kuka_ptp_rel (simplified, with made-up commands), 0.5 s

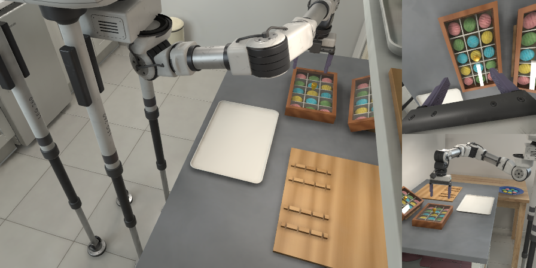R joints 17 107 -90 95 -74 88 -13, 693 277 140, 1 1 -100, 100 0 1, 93. Torso joints 636. Base. Camera 646 -758 758, -24 68 -69, 95 31 -2

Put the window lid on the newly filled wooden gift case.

PTP_REL {A1 1.22, A2 0.65, A3 0.96, A4 1.88, A5 0.71, A6 0.26, A7 0.84}
GRIP(109.9)
